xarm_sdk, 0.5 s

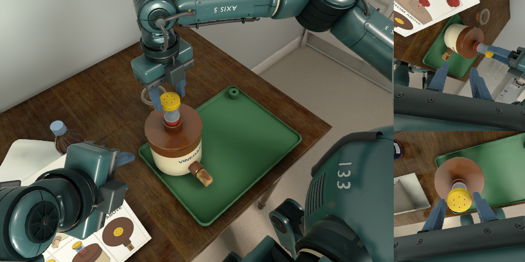R 475 95 253, -1 1 -100, 0 -100 -1, 52. L 359 272 303, 33 -55 -77, 38 -66 64, 40. Base. Camera 123 305 707, 44 -36 -82, -65 -76 -2
right.set_servo_cartesian([475.0, 95.4, 253.3, -179.7, 0.6, 0.0])
right.set_gripper_position(405)
left.set_servo_cartesian([358.6, 272.4, 303.0, 140.1, -0.6, 30.6])
left.set_gripper_position(312)
base.move(0.0, 0.0, 0.0)

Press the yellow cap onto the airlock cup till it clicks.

right.set_servo_cartesian([474.2, 94.9, 264.7, -179.7, 0.7, 0.0])
right.set_gripper_position(498)
left.set_servo_cartesian([358.5, 272.4, 302.9, 140.1, -0.6, 30.6])
